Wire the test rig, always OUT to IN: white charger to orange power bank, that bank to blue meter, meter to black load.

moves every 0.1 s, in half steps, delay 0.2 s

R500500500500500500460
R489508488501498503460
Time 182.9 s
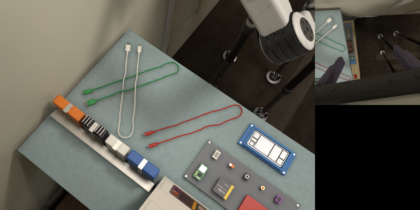C570 R532664414498600505543496590110e576637338

R471520467503492507460
R453534447504486512500
R439546432507482519460
R433550424508478521460
R429550421508474524463
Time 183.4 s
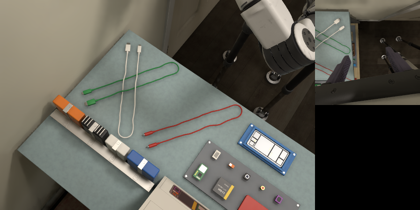C570 R524670406490599507537497593073e579640333

R429550421506472528500e535548453
R431552423504472531500
R430552420501470532500
R430552420501468532500
R429552421500468533500
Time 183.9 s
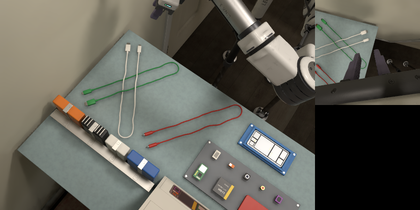C570 R504685382462592506511498599030e590654319

R429552421498468532500
R431554423497468531500
R431558423495470530500
R431560425493472529500
R433564426492472528500
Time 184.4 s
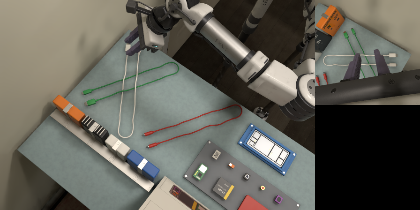C570 R485700360438578489482499598030e594664314

R437566431492474523500
R444564438494478520500
R454556449495486516500
R466544464496492510500
R481528478497496505500
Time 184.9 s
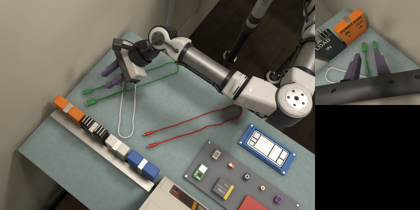C570 R471716344429564472463500593030e591674314

hold
R498502499
hold
hold
R489510495
R473528487
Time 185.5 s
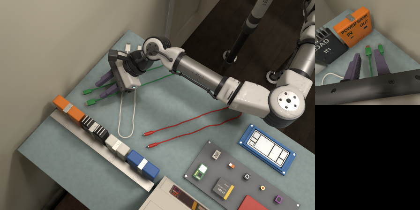C570 R467721340427561469461500592030e589680315

R464544482500502500500
R464552482
R473548487500502500500
R482538491
R492524495
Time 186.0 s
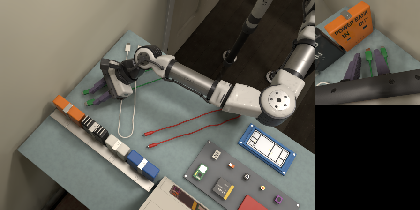C570 R460729336427562470462500592030e585685318

R496510500
hold
hold
R500502500502500501469
R498500499
hold
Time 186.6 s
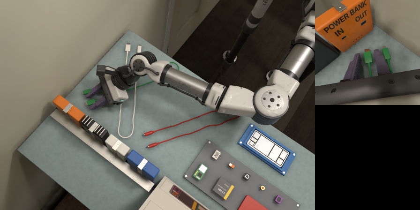C570 R458735335427561470462501593031e584688319

hold
R500500500
hold
hold
hold
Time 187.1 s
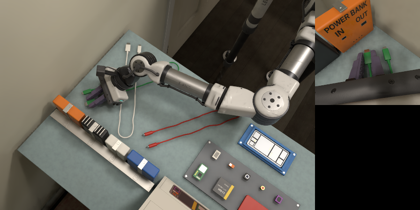C570 R458735335427561470462500593016e584688319

R514476490
R531452477500494500500
R555446459500478500500
R574456443498460499500e536472478
R585476433498448499500e531476482
R589490431498444499500e529490485
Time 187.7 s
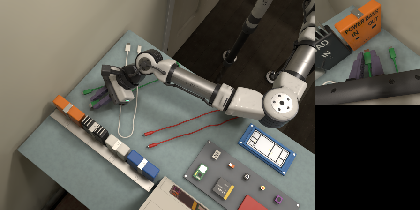C570 R464727330429561465456500590016e589684315

R585500431498450499500e527502487
R573504430498460499500e530502486
R550510440500476500500e526504488
R525510454
R509508475
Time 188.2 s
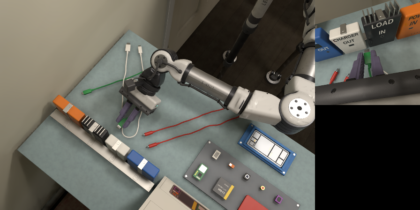C570 R487723312451561438422500562016e598682311

hold
hold
hold
R494500491
R487500482
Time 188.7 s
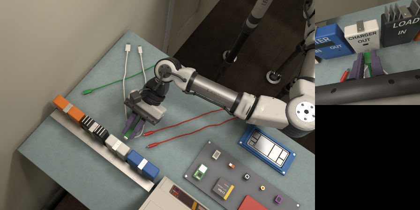C570 R490725306453561436419500559016e601683310

R487500482
R491500487
R491500487
R490498486
R488498485
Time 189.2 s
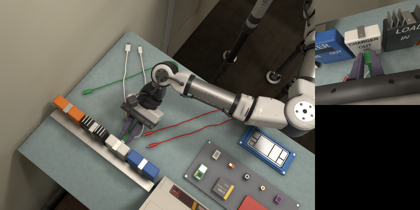C570 R488725303453561436419500559016e600683310

R487498482
R488500485
hold
R498500496
R500500500
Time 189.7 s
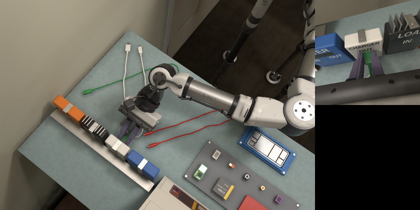C570 R486725301454562436419500559016e599683310

R501500503
hold
hold
R501498503500500500512
hold
hold
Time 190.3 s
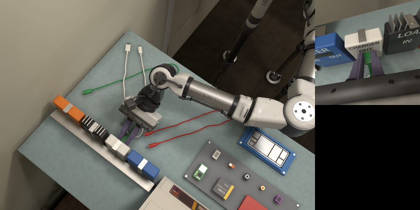C570 R486725301453561436419500559016e600683310

hold
hold
R500500500
R503488507
R509466520
R503454544500504500500
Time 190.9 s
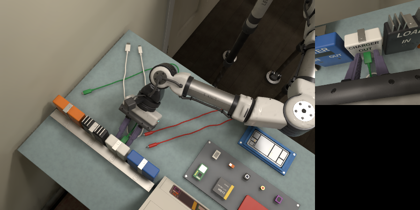C570 R487725302453561436419500559028e600683310

R483460572500512500500
R463474591501524498500
R452490597501534498500
R446504599500540500500e470498514
R445514598500544500500e475502513
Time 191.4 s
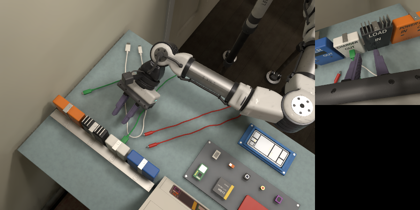C570 R482715319445561443428500569028e596679312

R446522591500542500500e474512514
R452528583502536501500e473516516
R460526570502526501500
R469524552500516500500
R481516533
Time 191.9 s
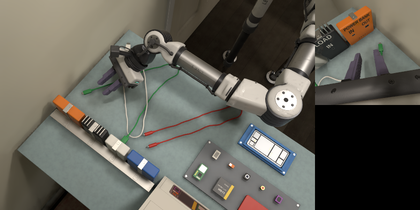C570 R468720343429561466457500590028e588680316

R492506512500502500500
R499500502
hold
hold
R479514492
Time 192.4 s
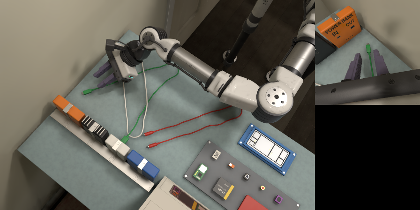C570 R465723349427561469461501592028e584682319

R460528484
R455540481
R460542484502500501500
R473538487
R485532493
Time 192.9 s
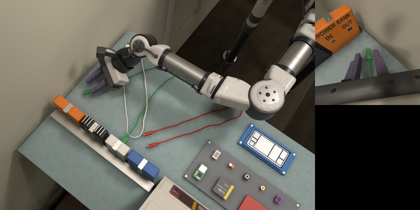C570 R456731345427561469461500592028e579686322

R493518496
hold
hold
R497502501500500500472
R497500501
hold
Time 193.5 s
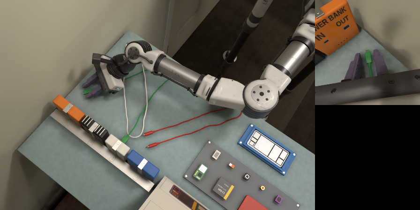C570 R454735344427561469461500592028e578689324

R500500500
hold
hold
hold
hold
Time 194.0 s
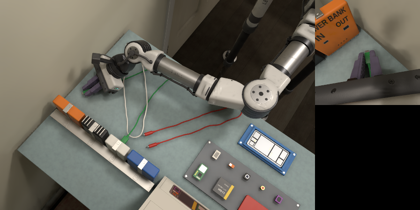C570 R454735344427561469461500592012e578689324

R506474490501498498500
R513452480500490500500
R514450474500470500500e486472507
R514464474498448499500e463474528
R516476468497438501500
R515488462497440501500
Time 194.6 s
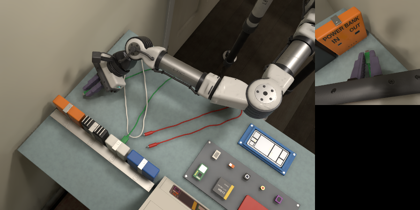C570 R456727341431561462452500588012e578685323

R506500457498458499500
R496506457498478499500
R497506472
hold
R501500498
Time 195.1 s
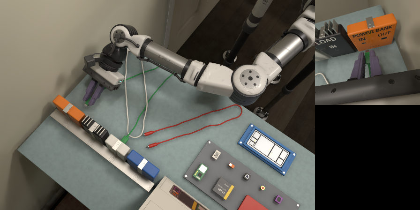C570 R458724330453561436420501560012e569683331

hold
hold
R494502491
R486502484
R486502484
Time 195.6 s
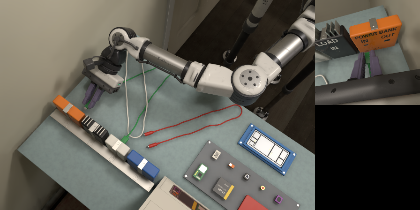C570 R458725329453561436420501560012e569683331

R489500488
R491498487
R491500487
R489500484
R487500482
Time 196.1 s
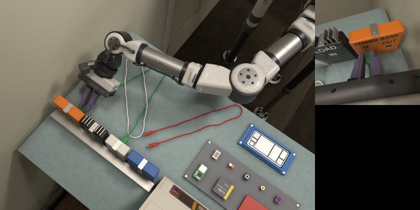C570 R456725326453561436420501560012e568683332

R487500482
R487500482497500505500
R491500487
R498500496
R500500500
